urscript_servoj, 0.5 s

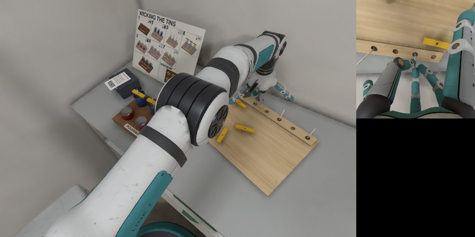R joints -7 72 38 0 61 -32, 835 93 73, 15 1 -99, 77 63 13, 9, tips 0 -12 147, 109 -35 133, 8 10 147, -8 10 147, -113 -37 129. Torso joints 712. Base. Camera 269 -102 672, 36 49 -80, 69 -71 -12
servoj([-0.1191, 1.2610, 0.6694, -0.0039, 1.0572, -0.5570])
rq_move(241)
set_thumb([0.000, -0.012, 0.147])
set_index([0.109, -0.035, 0.133])
set_middle([0.008, 0.010, 0.147])
set_ring([-0.008, 0.010, 0.147])
set_little([-0.113, -0.037, 0.129])
set_torso([0.712])
set_base([0.000, 0.000, 0.0000])

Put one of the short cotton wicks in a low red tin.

servoj([-0.1190, 1.2593, 0.6713, -0.0039, 1.0569, -0.5571])
rq_move(255)
set_thumb([0.000, -0.004, 0.145])
set_index([0.111, -0.036, 0.131])
set_middle([0.002, 0.002, 0.145])
set_ring([-0.002, 0.002, 0.146])
set_little([-0.110, -0.036, 0.132])
set_base([0.000, 0.000, 0.0001])
